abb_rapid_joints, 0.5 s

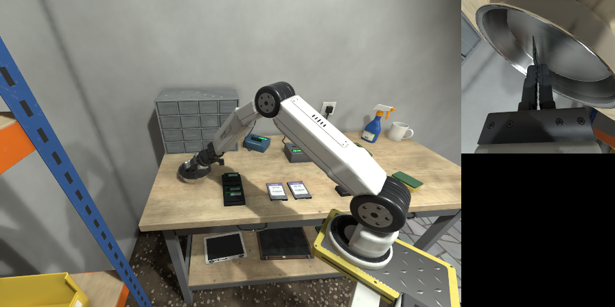R joints 4 56 86 110 11 1, 749 -9 45, 67 13 -73, -71 42 -57, 2. Camera 167 412 586, 54 -64 -55, -76 -65 0
MoveAbsJ [3.7,55.8,85.9,110.4,10.8,1.3], vmax, fine, tool0;
g_MoveTo 2.5;

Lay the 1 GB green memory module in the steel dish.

MoveAbsJ [3.8,56.1,85.7,111.0,10.9,0.7], vmax, fine, tool0;
g_MoveTo 13.5;
